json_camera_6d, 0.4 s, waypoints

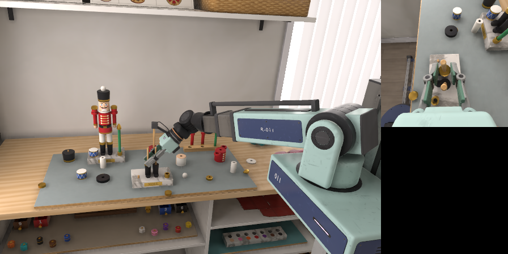R -166 132 1215, -74 67 11, -23 -39 89, 27. Base. Camera 705, 6 -92 -38
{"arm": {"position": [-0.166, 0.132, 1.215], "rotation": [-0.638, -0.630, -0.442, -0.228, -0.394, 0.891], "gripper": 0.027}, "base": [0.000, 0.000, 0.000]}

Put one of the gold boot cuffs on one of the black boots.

{"arm": {"position": [-0.166, 0.133, 1.216], "rotation": [-0.638, -0.630, -0.442, -0.228, -0.394, 0.891], "gripper": 0.037}, "base": [0.000, 0.000, 0.000]}
